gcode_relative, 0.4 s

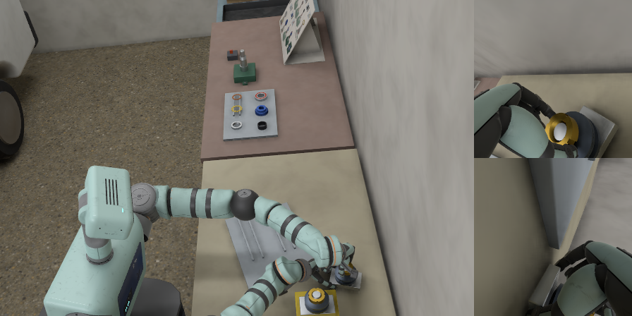R 650 198 10, 79 -7 -60, 9 100 0, 34, tips 13 8 105, 13 70 105, 6 38 53. L 682 194 67, 0 0 -100, -36 -93 0, 24, tips 13 -14 105, 13 -65 105, 5 -36 62. Base. Camera 701 -788 1383, -21 72 -66, 98 18 -12

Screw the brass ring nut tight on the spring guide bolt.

T1 G91 G1 X0.0 Y0.0 Z0.0 A0.0 B0.0 C0.0 S18.2
T2 G91 G1 X-0.9 Y0.1 Z-0.3 A0.1 B0.0 C-36.9 S6.5
T2 M100 (thumb) 1.7 -25.5 -7.2
T2 M100 (index) 2.3 23.5 -7.3
T2 M100 (middle) 0.0 0.4 -4.3
